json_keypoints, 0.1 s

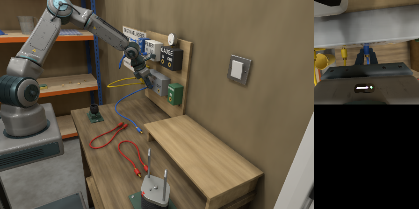R 660 71 172, 45 -1 -89, -4 -100 -1, 15. Camera 127 -888 582, 47 77 -43, 86 -51 5
{"arm": {"points": [606.5, 72.8, 278.8, 661.3, 88.5, 171.8, 659.7, 53.4, 171.6]}}

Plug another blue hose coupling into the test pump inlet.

{"arm": {"points": [604.6, 72.6, 279.2, 659.0, 81.0, 172.1, 658.1, 60.7, 172.0]}}
